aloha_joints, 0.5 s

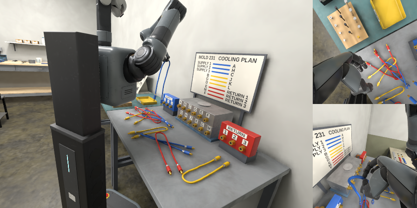R joints 142 40 -121 85 -62 113 0, 489 -110 1242, 40 -27 -88, -57 -82 0, 0, tips 17 35 108, 24 53 110, 6 45 63, -14 42 57. L joints 63 88 -66 103 -61 79 -89, 458 186 1056, -34 -80 -50, -21 -46 87, 48, tips 17 -15 123, 26 -79 124, 6 -79 124, -15 -79 121. Torso joints 679. Base. Camera -492 -557 1279, 85 43 -30, 47 -88 8
[1.093, 1.539, -1.154, 1.791, -1.058, 1.387, -1.550, 0.50, 0.017, -0.015, 0.123, 0.026, -0.079, 0.124, 0.006, -0.079, 0.124, -0.015, -0.079, 0.121, 2.476, 0.696, -2.105, 1.481, -1.075, 1.966, -0.007, 0.00, 0.017, 0.035, 0.108, 0.024, 0.053, 0.110, 0.006, 0.045, 0.063, -0.014, 0.042, 0.057, 0.679, 0.000, 0.000, 0.000]

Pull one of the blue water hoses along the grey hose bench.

[1.093, 1.539, -1.154, 1.791, -1.058, 1.387, -1.550, 0.50, 0.017, -0.015, 0.123, 0.026, -0.079, 0.124, 0.006, -0.078, 0.124, -0.016, -0.079, 0.121, 2.476, 0.696, -2.105, 1.481, -1.075, 1.967, -0.008, 0.00, 0.020, 0.056, 0.096, 0.022, 0.034, 0.095, 0.006, 0.045, 0.064, -0.013, 0.042, 0.057, 0.679, 0.000, 0.000, 0.000]
